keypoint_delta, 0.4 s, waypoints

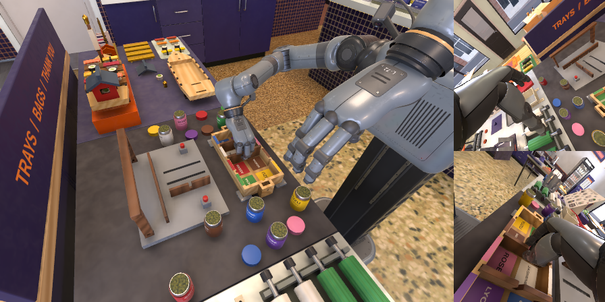R 67 570 529, 2 100 -4, 38 -5 -92, 4, tips 16 36 124, 24 56 125, 6 57 125, -14 43 56. L 155 245 239, 0 100 0, 91 0 42, 96, tips 17 13 122, 29 -106 123, 6 -107 125, -18 -107 121. Base. Camera 620, 0 73 69, 100 -1 0

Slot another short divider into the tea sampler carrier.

R478464482493499519506499486t500489499i501512499m500512500r500499505 B500500500
